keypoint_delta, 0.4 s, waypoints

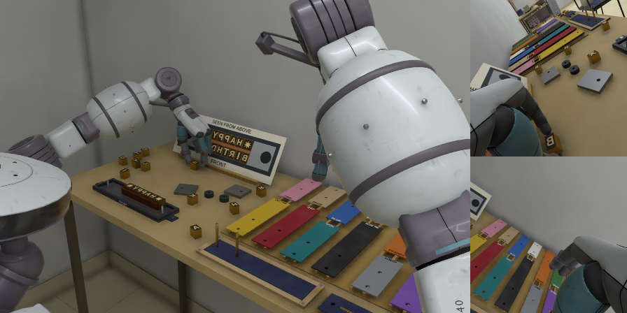R 176 275 670, 0 100 0, 64 0 77, 119, tips 21 -14 152, 30 130 154, 6 130 155. L -117 534 1264, 3 100 -2, -81 3 59, 18, tips 21 -31 153, 23 -85 154, 9 -54 93. Base. Camera 562, 0 38 92, 100 -1 0

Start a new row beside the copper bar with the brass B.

R500500500 L500500500509500494491500507t500492500i500507500m500500500 B500500500
